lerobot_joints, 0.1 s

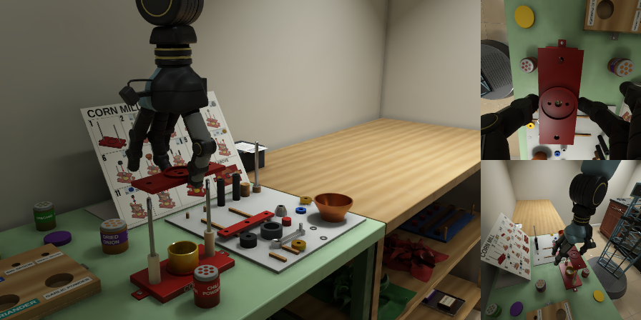R joints 11 49 5 106 -9 25 22, 694 -80 205, 0 0 -100, 93 -37 1, 54, tips 0 -43 176, 30 96 176, 0 33 177, -30 94 176. Torso joints 810. Camera 320 546 431, 37 -89 -28, -92 -38 -1
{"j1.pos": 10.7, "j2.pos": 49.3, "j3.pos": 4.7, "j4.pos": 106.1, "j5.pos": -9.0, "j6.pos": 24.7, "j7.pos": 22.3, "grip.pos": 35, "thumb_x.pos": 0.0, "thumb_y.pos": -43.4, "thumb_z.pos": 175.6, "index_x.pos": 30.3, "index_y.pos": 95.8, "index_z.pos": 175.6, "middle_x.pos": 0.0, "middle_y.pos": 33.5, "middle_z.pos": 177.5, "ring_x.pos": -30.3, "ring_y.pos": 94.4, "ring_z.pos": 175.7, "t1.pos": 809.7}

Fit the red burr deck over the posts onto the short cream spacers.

{"j1.pos": 10.9, "j2.pos": 49.3, "j3.pos": 4.8, "j4.pos": 106.1, "j5.pos": -9.0, "j6.pos": 24.8, "j7.pos": 22.1, "grip.pos": 25, "thumb_x.pos": 0.0, "thumb_y.pos": -23.2, "thumb_z.pos": 170.6, "index_x.pos": 30.3, "index_y.pos": 96.0, "index_z.pos": 175.4, "middle_x.pos": 0.0, "middle_y.pos": 4.4, "middle_z.pos": 167.6, "ring_x.pos": -30.3, "ring_y.pos": 94.5, "ring_z.pos": 175.7, "t1.pos": 809.8}
